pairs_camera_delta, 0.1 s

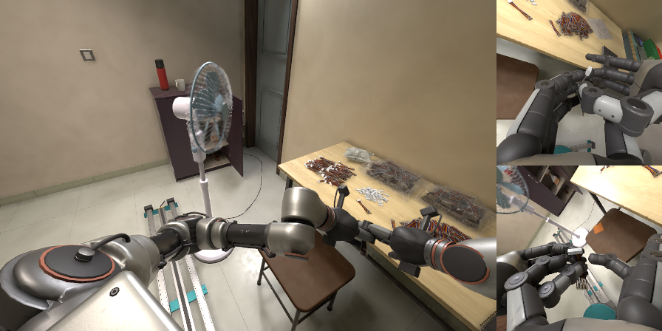R 317 175 521, -31 4 95, 83 50 25, 31, tips 0 -28 129, 23 101 131, 0 21 131, -23 101 131. L 304 187 516, 82 41 39, 42 2 -91, 0, tips 0 6 143, 23 -1 145, 0 -8 147, -23 -1 145. Base. Camera 1384, 0 -83 -55

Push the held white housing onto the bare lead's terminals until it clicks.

R: position x=+0 y=+0 z=+0 rotation rx=+0.1 ry=+0.0 rz=+0.0 grip=-2 thumb thumb_x=+0 thumb_y=+2 thumb_z=+0 index index_x=+0 index_y=+2 index_z=-2 middle middle_x=+0 middle_y=+0 middle_z=+0 ring ring_x=+0 ring_y=+2 ring_z=-2 | L: position x=+0 y=+0 z=+0 rotation rx=+0.0 ry=+0.0 rz=+0.0 thumb thumb_x=+0 thumb_y=-16 thumb_z=-9 index index_x=+0 index_y=+3 index_z=-1 middle middle_x=+0 middle_y=+19 middle_z=-10 ring ring_x=+0 ring_y=+2 ring_z=-1 | base forward=+0 left=+0 turn_left=+0.0
